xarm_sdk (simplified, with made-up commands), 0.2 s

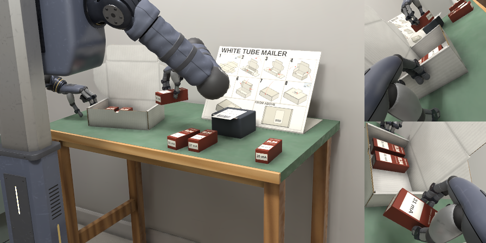R 512 -120 934, 9 15 -99, 49 85 17, 37, tips 15 19 125, 23 71 126, 6 71 125, -10 43 56, -22 42 51. L 481 252 842, 9 -45 -89, -17 87 -46, 52, tips 15 -13 125, 24 -80 125, 6 -80 125, -9 -40 66, -21 -39 60. Base. Camera -1080 -984 1355, 85 44 -28, 45 -89 -4
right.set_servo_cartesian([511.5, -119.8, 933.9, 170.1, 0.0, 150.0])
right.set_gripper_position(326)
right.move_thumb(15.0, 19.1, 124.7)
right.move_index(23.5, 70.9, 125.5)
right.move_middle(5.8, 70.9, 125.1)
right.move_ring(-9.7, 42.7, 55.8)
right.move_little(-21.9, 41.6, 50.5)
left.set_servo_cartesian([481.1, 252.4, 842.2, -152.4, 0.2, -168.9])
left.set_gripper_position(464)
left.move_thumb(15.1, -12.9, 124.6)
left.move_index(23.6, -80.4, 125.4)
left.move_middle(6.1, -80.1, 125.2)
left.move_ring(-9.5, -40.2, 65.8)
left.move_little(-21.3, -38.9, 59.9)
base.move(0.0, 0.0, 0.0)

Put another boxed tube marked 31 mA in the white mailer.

right.set_servo_cartesian([514.4, -67.5, 934.7, 169.9, -0.2, 168.0])
right.set_gripper_position(195)
right.move_thumb(15.9, 31.9, 122.6)
right.move_index(22.8, 64.4, 124.4)
right.move_middle(6.1, 65.3, 123.8)
right.move_ring(-10.2, 42.3, 56.0)
right.move_little(-21.4, 41.1, 50.8)
left.set_servo_cartesian([481.3, 252.6, 841.9, -152.4, 0.2, -168.9])
left.move_thumb(15.0, -13.2, 124.6)
left.move_index(23.5, -80.6, 125.4)
left.move_middle(6.1, -79.9, 125.2)
left.move_ring(-9.5, -39.8, 65.5)
left.move_little(-21.1, -38.8, 59.9)
